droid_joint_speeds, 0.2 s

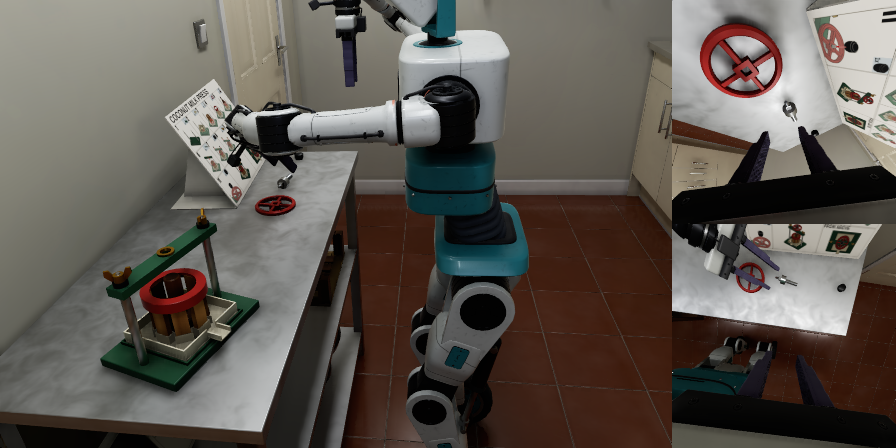R joints 123 64 -80 123 126 -113 68, 295 -265 303, 0 0 -100, 0 -100 0, 44. L joints 87 2 -100 62 131 -50 106, 489 -191 91, -15 -70 -70, 91 -37 18, 53. Torso joints 382. Base. Camera 75 1197 641, 17 -87 -46, -98 -16 -7

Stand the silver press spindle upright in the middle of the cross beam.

[0.00, 0.00, 0.00, 0.00, 0.00, 0.00, 0.00, 0.66, -0.28, -0.41, 0.10, -0.74, 0.19, -0.06, 0.27, 0.59, 0.000, 0.000, 0.000, 0.00]
